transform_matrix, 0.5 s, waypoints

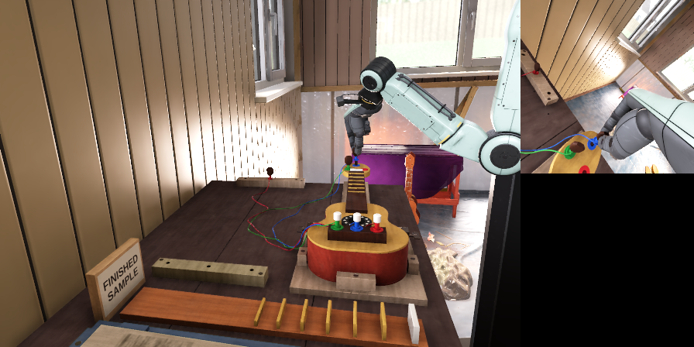R 199 -385 133, -9 -4 -99, -41 -91 8, 0, tips 19 42 148, 22 63 151, 9 54 76, -13 52 67. Base. Camera 1000 447 397, -47 -84 -28, -87 50 -5
matrix: 0.905 -0.415 -0.093 0.199 -0.420 -0.907 -0.040 -0.385 -0.068 0.075 -0.995 0.133; gripper: 0.000; thumb: 0.019 0.042 0.148; index: 0.022 0.063 0.151; middle: 0.009 0.054 0.076; ring: -0.013 0.052 0.067
base: 0.000 0.000 0.000

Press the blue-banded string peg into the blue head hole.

matrix: 0.905 -0.415 -0.093 0.198 -0.420 -0.907 -0.040 -0.383 -0.068 0.076 -0.995 0.120; thumb: 0.025 0.068 0.139; index: 0.028 0.036 0.139; middle: 0.009 0.053 0.076
